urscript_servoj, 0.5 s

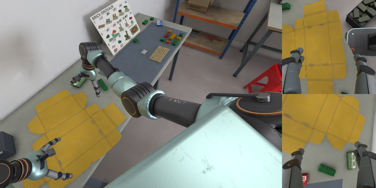R joints 49 -11 49 14 -91 -27, 657 -42 145, 6 37 -93, 80 54 27, 126, tips 0 -75 146, 12 74 147, -12 74 147. L joints -9 5 131 28 -107 11, 379 161 140, 19 -38 -91, -98 0 -20, 126, tips 0 75 145, 12 -74 147, -12 -74 147. Torso joints 725. Base. Head -33 55. Camera 114 -39 736, 48 -32 -82, -55 -84 0
servoj([0.8521, -0.1979, 0.8493, 0.2366, -1.5868, -0.4678]) # right
rq_move(0) # right
set_thumb([0.000, -0.075, 0.146]) # right
set_index([0.012, 0.074, 0.147]) # right
set_middle([-0.012, 0.074, 0.147]) # right
servoj([-0.1637, 0.0830, 2.2871, 0.4846, -1.8643, 0.1866]) # left
rq_move(0) # left
set_thumb([0.000, 0.075, 0.145]) # left
set_index([0.012, -0.074, 0.147]) # left
set_middle([-0.012, -0.074, 0.147]) # left
set_torso([0.725])
set_base([0.000, 0.000, 0.0000])
set_head([-0.5789, 0.9517])

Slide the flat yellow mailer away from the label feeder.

servoj([0.8553, -0.1993, 0.8708, 0.2361, -1.6094, -0.4609]) # right
servoj([-0.1518, 0.0865, 2.3055, 0.4923, -1.8901, 0.2030]) # left
set_torso([0.676])
set_base([0.000, 0.000, -0.0002])
